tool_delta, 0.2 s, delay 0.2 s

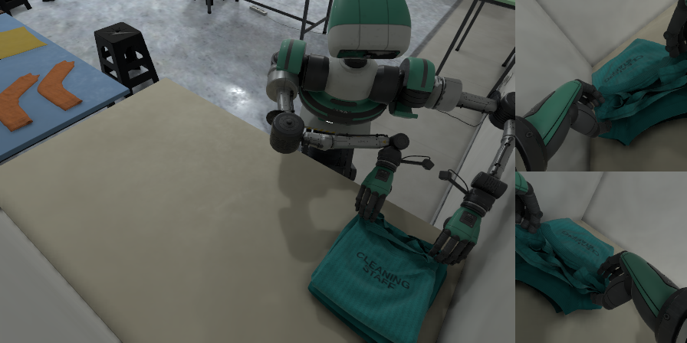R 378 777 528, -12 91 -39, -52 -39 -76, 40, tips 15 19 124, 21 74 125, 4 74 125, -12 74 122, -27 76 109. L 525 777 414, -26 93 -27, 57 37 73, 39, tips 15 -20 124, 21 -74 125, 4 -74 125, -13 -74 121, -28 -76 109. Base. Camera 852, 3 75 66, 100 -5 0

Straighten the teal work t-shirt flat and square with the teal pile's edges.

R500497499501500500499t500499500i500500500m500500500r500500500l500500500 L500503499499500500501t500500500i500500500r500500501l501500500 B500500500
